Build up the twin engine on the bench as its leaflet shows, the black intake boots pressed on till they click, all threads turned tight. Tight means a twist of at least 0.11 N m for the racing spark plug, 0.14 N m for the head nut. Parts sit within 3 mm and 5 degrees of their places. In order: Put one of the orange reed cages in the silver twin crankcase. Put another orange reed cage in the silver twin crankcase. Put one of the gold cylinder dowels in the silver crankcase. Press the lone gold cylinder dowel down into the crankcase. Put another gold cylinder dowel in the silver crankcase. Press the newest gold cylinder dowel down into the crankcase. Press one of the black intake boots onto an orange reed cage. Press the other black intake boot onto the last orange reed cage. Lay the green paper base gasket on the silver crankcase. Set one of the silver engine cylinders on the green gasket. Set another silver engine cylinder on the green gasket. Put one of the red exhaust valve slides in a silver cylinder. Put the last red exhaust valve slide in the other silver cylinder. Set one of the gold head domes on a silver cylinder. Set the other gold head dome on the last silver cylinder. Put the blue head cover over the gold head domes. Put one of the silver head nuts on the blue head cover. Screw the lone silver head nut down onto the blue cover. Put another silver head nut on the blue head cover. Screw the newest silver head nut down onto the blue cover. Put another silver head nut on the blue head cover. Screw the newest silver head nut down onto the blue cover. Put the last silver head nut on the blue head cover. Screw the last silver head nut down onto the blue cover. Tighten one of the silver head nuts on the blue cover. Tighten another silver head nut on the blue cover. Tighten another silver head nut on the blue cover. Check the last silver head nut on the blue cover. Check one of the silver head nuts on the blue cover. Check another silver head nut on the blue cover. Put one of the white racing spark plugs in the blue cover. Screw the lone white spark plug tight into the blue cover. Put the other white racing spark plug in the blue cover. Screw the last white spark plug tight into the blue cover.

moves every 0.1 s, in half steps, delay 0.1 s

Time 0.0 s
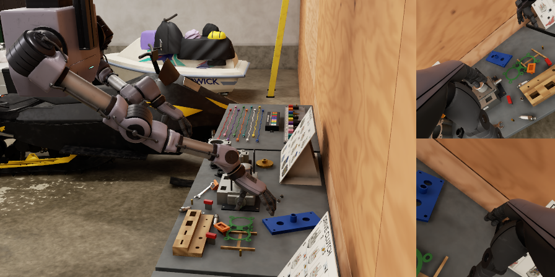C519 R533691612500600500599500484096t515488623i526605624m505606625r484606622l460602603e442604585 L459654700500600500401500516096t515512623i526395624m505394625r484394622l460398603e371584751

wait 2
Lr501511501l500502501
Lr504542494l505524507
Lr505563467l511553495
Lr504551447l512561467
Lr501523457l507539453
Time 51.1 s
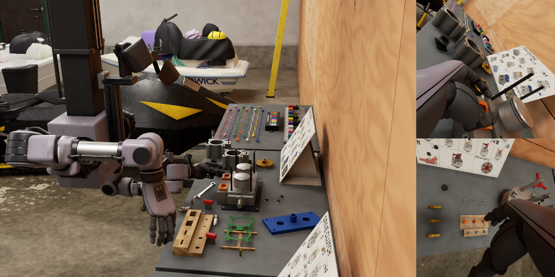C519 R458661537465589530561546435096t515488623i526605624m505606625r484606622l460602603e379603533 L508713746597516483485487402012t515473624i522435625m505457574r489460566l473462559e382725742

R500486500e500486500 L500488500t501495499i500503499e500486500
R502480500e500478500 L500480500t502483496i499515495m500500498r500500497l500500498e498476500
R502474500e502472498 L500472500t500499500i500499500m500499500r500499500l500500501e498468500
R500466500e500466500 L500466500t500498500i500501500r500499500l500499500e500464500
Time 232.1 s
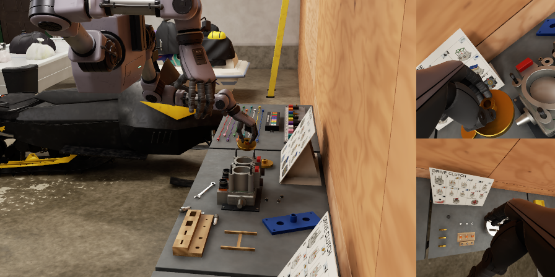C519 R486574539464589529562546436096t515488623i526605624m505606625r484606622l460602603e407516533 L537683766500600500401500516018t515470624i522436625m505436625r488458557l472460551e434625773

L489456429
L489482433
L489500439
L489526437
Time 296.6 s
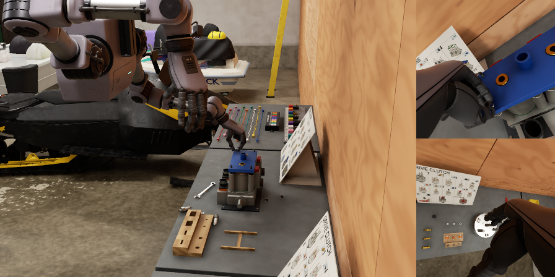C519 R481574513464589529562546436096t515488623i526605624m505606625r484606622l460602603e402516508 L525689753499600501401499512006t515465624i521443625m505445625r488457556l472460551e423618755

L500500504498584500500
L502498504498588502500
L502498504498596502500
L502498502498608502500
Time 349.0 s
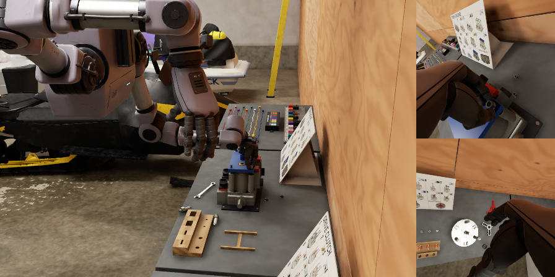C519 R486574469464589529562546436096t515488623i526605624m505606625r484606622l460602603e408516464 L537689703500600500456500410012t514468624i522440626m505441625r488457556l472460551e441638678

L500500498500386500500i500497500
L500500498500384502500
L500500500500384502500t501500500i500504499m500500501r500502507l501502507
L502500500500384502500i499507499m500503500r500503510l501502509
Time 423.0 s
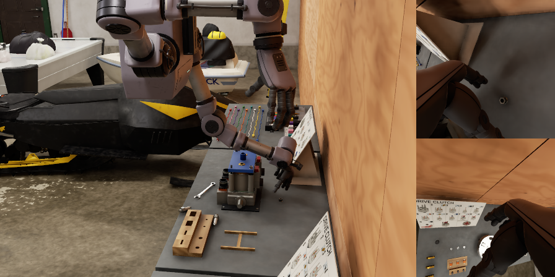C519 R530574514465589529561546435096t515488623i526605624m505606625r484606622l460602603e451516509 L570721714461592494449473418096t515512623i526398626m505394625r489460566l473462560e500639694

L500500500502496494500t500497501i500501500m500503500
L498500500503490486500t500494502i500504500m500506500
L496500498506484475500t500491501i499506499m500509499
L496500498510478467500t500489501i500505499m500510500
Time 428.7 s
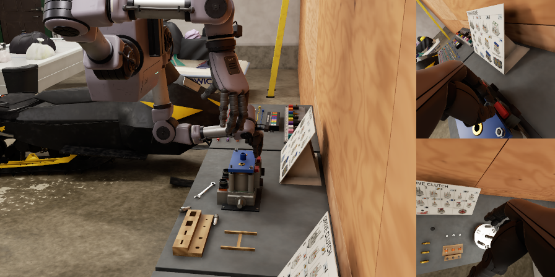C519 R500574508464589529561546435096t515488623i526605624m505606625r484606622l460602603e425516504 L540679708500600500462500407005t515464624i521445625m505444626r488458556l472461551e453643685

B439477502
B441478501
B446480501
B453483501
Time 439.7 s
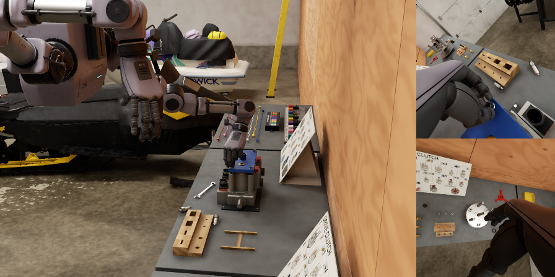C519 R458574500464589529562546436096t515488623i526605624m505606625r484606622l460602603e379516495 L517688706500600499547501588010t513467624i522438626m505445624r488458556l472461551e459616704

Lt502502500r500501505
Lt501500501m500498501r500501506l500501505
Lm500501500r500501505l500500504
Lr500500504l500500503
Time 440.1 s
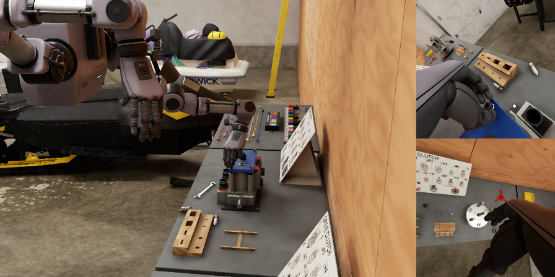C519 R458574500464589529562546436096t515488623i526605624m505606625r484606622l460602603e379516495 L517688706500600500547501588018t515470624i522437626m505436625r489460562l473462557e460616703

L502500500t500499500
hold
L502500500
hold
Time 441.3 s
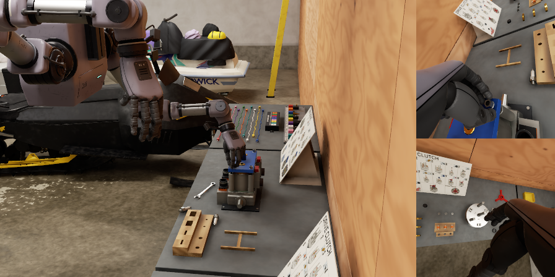C519 R458574500464589529562546436096t515488623i526605624m505606625r484606622l460602603e379516495 L517689706499600501445498584016t515469625i522437626m505438625r489460566l473462559e430629719

L500500498498386496500
L500498498500386498500
L500498498500386498500
L502500498502386498500
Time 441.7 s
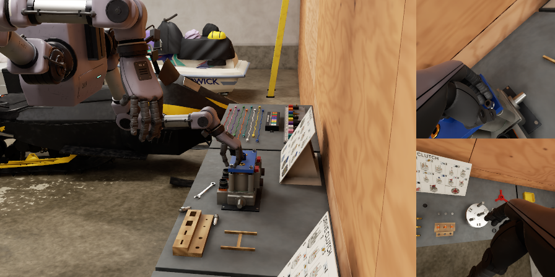C519 R458574500464589529562546436096t515488623i526605624m505606625r484606622l460602603e379516495 L517689706499600499401499517016t515469625i522437626m505438625r489460566l473462559e414636712

L500500498502384498500
L502498498502384500500
L502500498502384500500
L502500498504384500500
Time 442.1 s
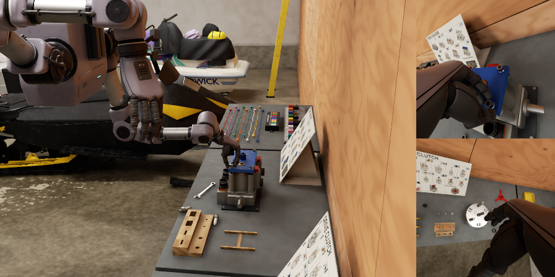C519 R458574500464589529562546436096t515488623i526605624m505606625r484606622l460602603e379516495 L517689706500600499429499430016t515469625i522437626m505438625r489460566l473462559e417641688

L500500498502386500500
L502498500502382502500
L502496500502384502500
L502498500502386502500
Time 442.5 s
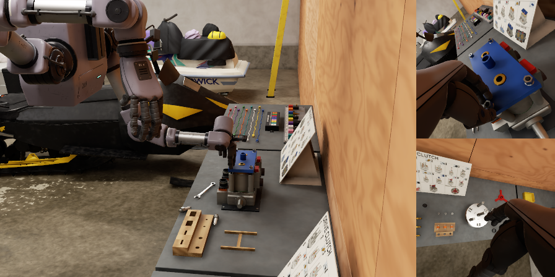C519 R458574500464589529562546436096t515488623i526605624m505606625r484606622l460602603e379516495 L517689706500600499494499400016t515469625i522437626m505438625r489460566l473462559e431638680

L500500500500386502500t500497500i500503500m500502500
L500496500500384502500t500494500i499506500m500505500
L498496500500392502500i499506500m500505500
L498496502500424502500i499507500m500505500
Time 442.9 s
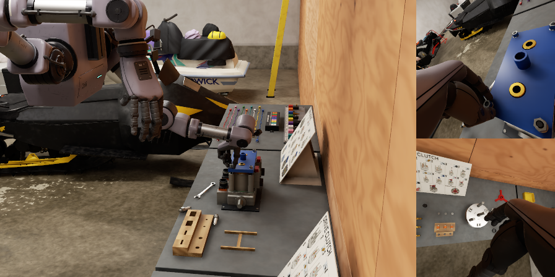C519 R458574500464589529562546436096t515488623i526605624m505606625r484606622l460602603e379516495 L517689706501600500570499429010t515466625i521441626m505441625r489460566l473462559e453625678

Lt500500499i500502499m500505500
L498500500500534502500t500494498i500504498m500502498
L500500498500586502500t501487496i500505498m500503498r500500498l500500498
L498502496500610500500t502483495i499507498m500506496r500500497
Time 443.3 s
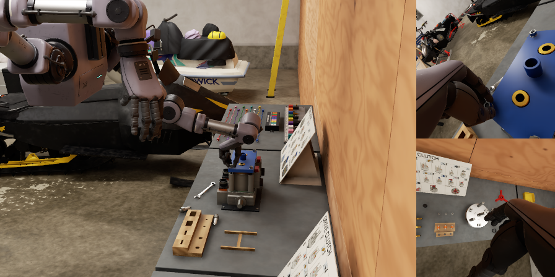C519 R458574500464589529562546436096t515488623i526605624m505606625r484606622l460602603e379516495 L517688706500600500572500431007t515466625i521444625m505443626r489460566l473462559e459620679

L498502498500614500500t501483495l500500497
L496502500502616500500t501485495i499508497m500507497r500500497
L496502500502616500500t500485495r500500497l500500498
L496502502500614500500l500500498
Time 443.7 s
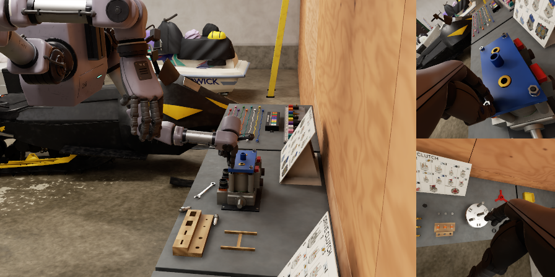C519 R458574500464589529562546436096t515488623i526605624m505606625r484606622l460602603e379516495 L517689706500600500497500400005t516464625i521444626m505443625r489460562l473462556e438635678

L496502502500612500500r500500497l500500498
L496500502500616498500
L496500504500614498500r500499497l500499498
L498500504500614498500
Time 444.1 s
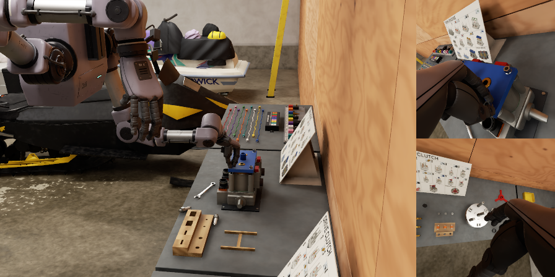C519 R458574500464589529562546436096t515488623i526605624m505606625r484606622l460602603e379516495 L517689705499600500424499435005t516464625i521444625m505443625r489460559l473462554e418641687

L498500504500616498500
L498500504500616498500r500499498l500499498
L500500504500616500500
L500500504498616500500
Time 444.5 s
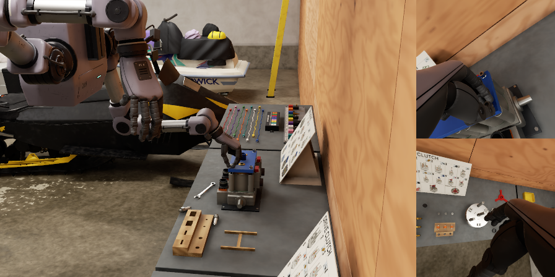C519 R458574500464589529562546436096t515488623i526605624m505606625r484606622l460602603e379516495 L517689705500600501401500512005t516464625i521444625m505443625r488458556l472461552e412639705

L502500506498616500500
L502500504498614500500
L502500504498616500500
L504500504498614500500
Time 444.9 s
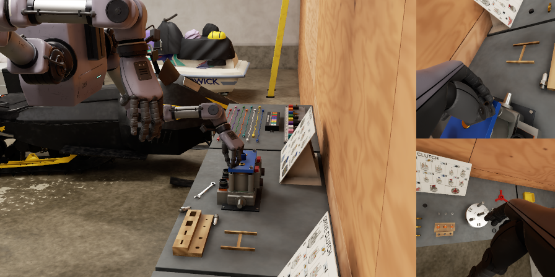C519 R458574500464589529562546436096t515488623i526605624m505606625r484606622l460602603e379516495 L516689706500600501443499582005t516464625i521444625m505443625r488458556l472460551e423631719

L504500504498614500500t499489496i500505498m500505497r500499500
L504500502498616500500t500496499i500502499m500502499
L504498500500608500500t500501500i500501500m500500501r500501500
L504498498500576502500i500501500m500500501r500501500
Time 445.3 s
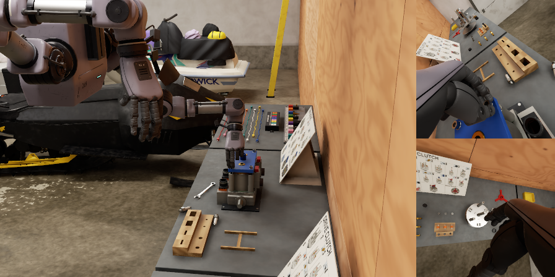C519 R458574500464589529562546436096t515488623i526605624m505606625r484606622l460602603e379516495 L517689706501600500522500598006t516463624i521442626m505442625r488457556l472460551e447623711

L502498496500530502500t499502500i500500499m500499500
L502500500500466502500i500500499
L500502500500414500500t499502499i500498499m500497499
L498500502500392500500t500504500i500496500m500496500r500501503l500501502
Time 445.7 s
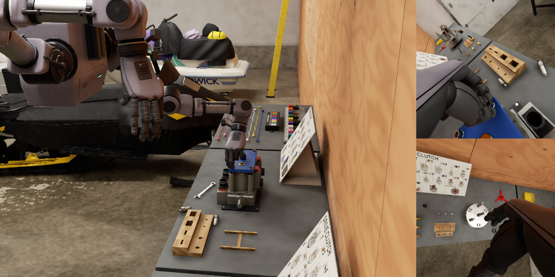C519 R458574500464589529562546436096t515488623i526605624m505606625r484606622l460602603e379516495 L517689706500600500525500597010t516466625i522440626m505441626r488458556l472460551e455619706

L498500498498388500500t500503500i500496500m500497500r500501505l500501504
L502498498498386500500r500501508l501502505
L498500498498386498500i500499500r500501506l500501505
L500500498498386498500i500501500r500500505l500501504
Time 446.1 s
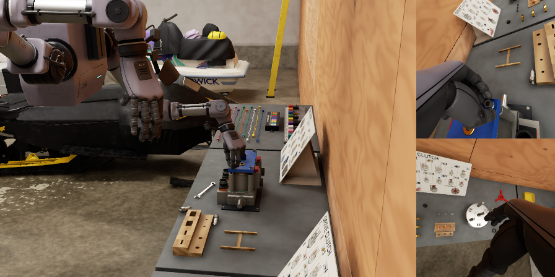C519 R458574500464589529562546436096t515488623i526605624m505606625r484606622l460602603e379516495 L517689706499600501446498584017t516469625i522436626m505438625r489460562l473462556e431629719

L500500498498384498500l500500503
L502498500500386498500r500500502
L500500498502386498500
L502500498502384498500
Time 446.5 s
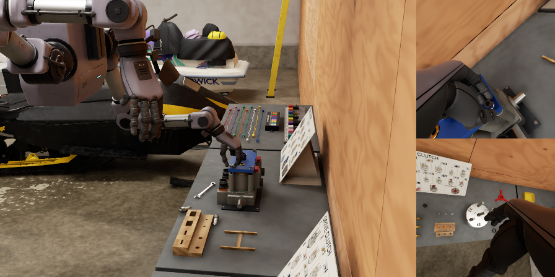C519 R458574500464589529562546436096t515488623i526605624m505606625r484606622l460602603e379516495 L517689706499600499401499516017t515469625i522437625m505438625r489460566l473462559e414636712

L502500498502386498500
L502500500502386500500
L502500500502382500500
L502500500502384500500
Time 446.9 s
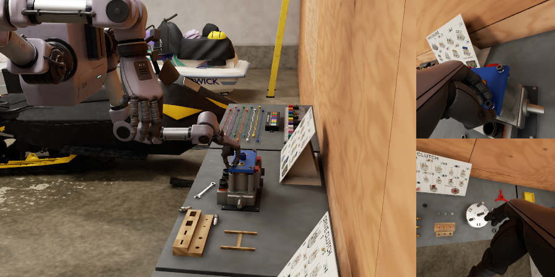C519 R458574500464589529562546436096t515488623i526605624m505606625r484606622l460602603e379516495 L517689706500600499422499438017t515469625i522437625m505438625r489460566l473462559e414641692

L502498500502386500500
L502498498502384502500
L502498498502384502500
L502498500502384502500
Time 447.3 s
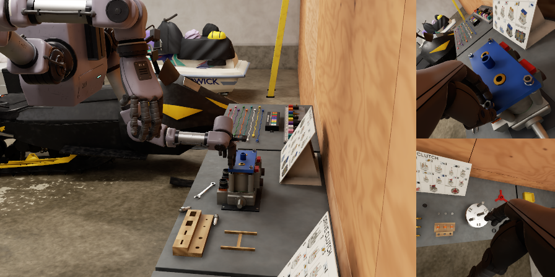C519 R458574500464589529562546436096t515488623i526605624m505606625r484606622l460602603e379516495 L517689706501600499494499400017t515469625i522437625m505438625r489460566l473462559e430638680

L500500500500386502500t500498500i500502500m500502500
L502498500500384502500t500495500i499505500m500505500
L500498500500392504500t499495500i500505500m500505500
L498496500500426504500t499495500i499505500m500505500
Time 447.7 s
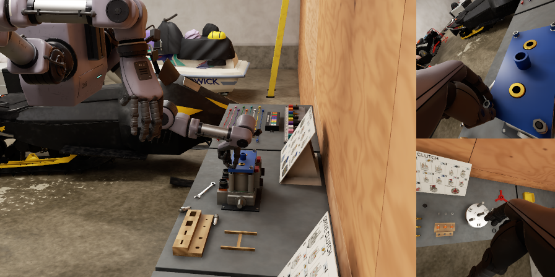C519 R458574500464589529562546436096t515488623i526605624m505606625r484606622l460602603e379516495 L517689706501600500570499428011t515466625i522441626m505441625r489460566l473462559e453625678

L498496500500462502500t500497500i500501500m500501500
Lt501495498i500503499m500503498r500500499
Lt502489496i500505498m500505497r500500497l500500498
Lt502485494i499507497m500507496
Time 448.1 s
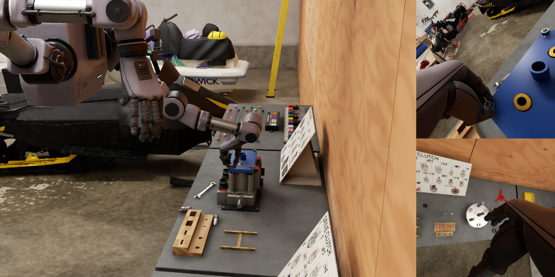C519 R458574500464589529562546436096t515488623i526605624m505606625r484606622l460602603e379516495 L517689706500600501586500449007t515465624i521443626m505443625r489460565l473462559e463617679

Lm500506497r500500497l500500497
L498500500500508500500i499508497m500505498r500500497
L500500500500546500500l500500498
L500500500500588500500r500500497l500500498
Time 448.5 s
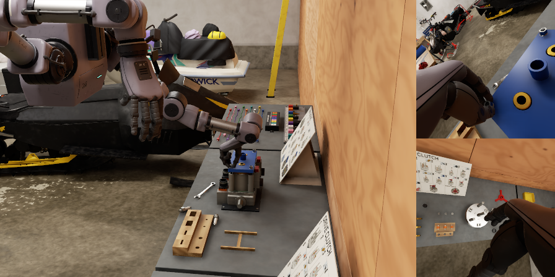C519 R458574500464589529562546436096t515488623i526605624m505606625r484606622l460602603e379516495 L517689706500600500583500444005t515464624i521443625m505444624r489460562l473462556e462617679

L498500500500610500500t501489497i499507498m500504499r500499497l500500498
L498500500500616500500t501487496m500505498l500499498
L498500502502614500500t501486496i499508497r500499497l500499498
L498500500502612498500r500499498l500499498
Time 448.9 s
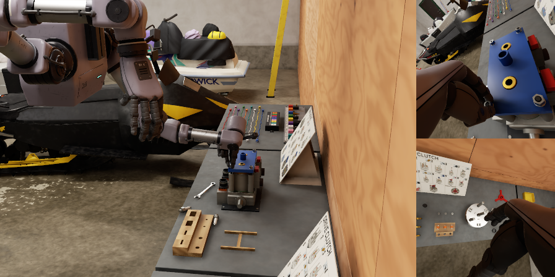C519 R458574500464589529562546436096t515488623i526605624m505606625r484606622l460602603e379516495 L517689706499600500507500400005t515464624i521443625m505444625r488459558l473462553e438635678

L498500502500614498500r500499498l500499498
L498500502500618500500
L500500502500614500500
L500500502500612498500
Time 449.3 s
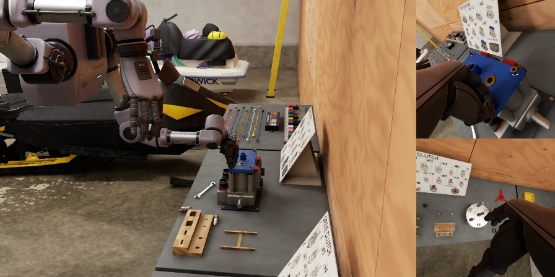C519 R458574500464589529562546436096t515488623i526605624m505606625r484606622l460602603e379516495 L517689706499600500439499420005t516464624i521443625m505444625r488458556l472461552e422640683

L500500502500616498500
L500500502500616498500
L500500504498616498500
L500498502498616498500
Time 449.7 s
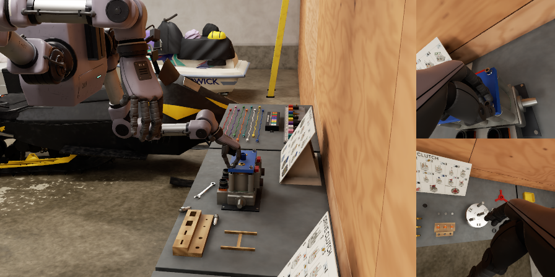C519 R458574500464589529562546436096t515488623i526605624m505606625r484606622l460602603e379516495 L517689706499600501400499492005t516464624i521443625m505444625r488458556l472461551e412640700

L500498502498614500500
L502500502498614500500
L502500502496616500500
L502498502496612500500
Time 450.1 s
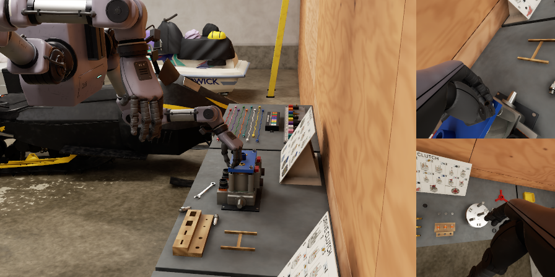C519 R458574500464589529562546436096t515488623i526605624m505606625r484606622l460602603e379516495 L517689706500600501428499569005t516463624i521443625m505444625r488458556l472461551e419633718

L502498502498612502500
L502500500500614502500t500490496i499507498m500503499r500499500l500499499
L504500500500616500500t500497499i500502499m500501499r500499500l500499500
L502498500498606502500t500501500i500500499m500499500r500501500l500501500
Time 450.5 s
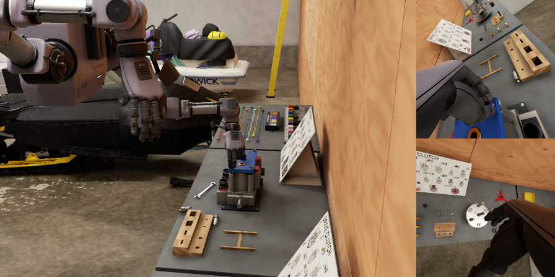C519 R458574500464589529562546436096t515488623i526605624m505606625r484606622l460602603e379516495 L517689706501600501512499599005t516463624i521442626m505444625r488457556l472460551e447623711

L500498498498576502500i500500499r500501500l500501501
Lt500501500i500499500
L500502500502466502500t499501500m500499500
L500502500502414502500t499502500i500497501m500497500
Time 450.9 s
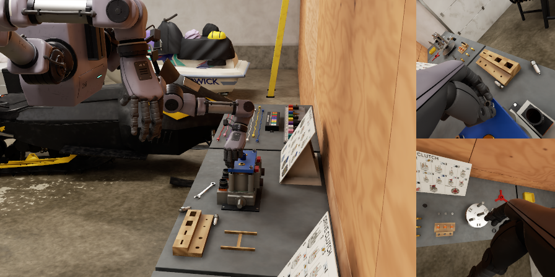C519 R458574500464589529562546436096t515488623i526605624m505606625r484606622l460602603e379516495 L517689706501600500541500591009t516466625i522440625m505443625r488458556l472461552e458617704

L496500502500392500500t499503500i500498500m500496500
L498500500498384500500t500503500i500497500
L500500498496382498500
L498500496498384498500i500500499r500501503l500501502
